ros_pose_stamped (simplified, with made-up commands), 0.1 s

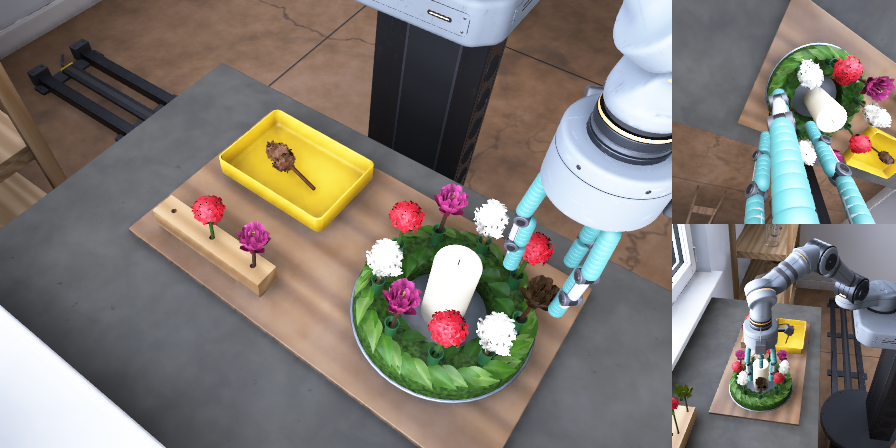R 488 424 180, 1 1 -100, 93 -36 0, 60. Camera 868 420 681, -48 -34 -81, -59 81 1
pose: {position: {x: 0.4876, y: 0.4236, z: 0.1801}, orientation: {x: -0.825, y: -0.565, z: -0.004, w: 0.001}}
gripper: {position: 0.0603}

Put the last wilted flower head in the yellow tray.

pose: {position: {x: 0.4856, y: 0.4281, z: 0.1491}, orientation: {x: -0.825, y: -0.565, z: 0.003, w: -0.023}}
gripper: {position: 0.0303}
